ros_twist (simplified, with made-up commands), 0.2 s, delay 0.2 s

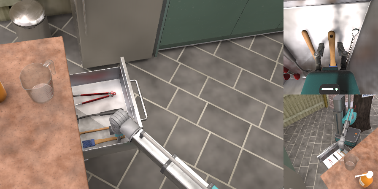R 214 -781 16, 1 0 -100, 38 93 1, 34. Camera 573 -318 1504, -35 -34 -87, -81 58 9

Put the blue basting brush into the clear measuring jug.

twist: {linear: {x: 0.000, y: 0.000, z: -0.012}, angular: {x: 0.00, y: 0.00, z: 0.00}}
gripper: {position: 0.034}
